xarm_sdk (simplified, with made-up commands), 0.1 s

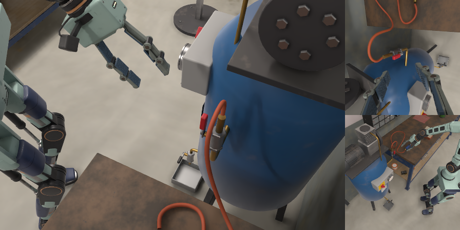R 468 -290 1145, 55 -20 -81, -78 22 -58, 66. Camera 415 -769 1628, 14 59 -80, 98 -20 2
arm.set_servo_cartesian([467.6, -289.9, 1144.8, -144.4, -2.2, -107.4])
arm.set_gripper_position(409)

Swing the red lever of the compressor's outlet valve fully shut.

arm.set_servo_cartesian([479.5, -292.9, 1137.8, -147.6, -9.7, -102.1])
